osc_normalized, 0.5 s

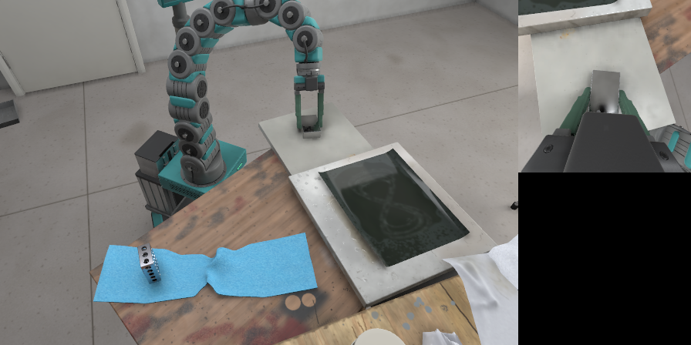R 452 27 813, 26 -44 -86, -86 -51 0, 51. Camera 682 -770 1508, -30 60 -74, 90 44 -1

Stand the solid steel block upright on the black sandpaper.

[0.002, 0.000, 0.300, 0.000, 0.000, 0.000, -0.01]
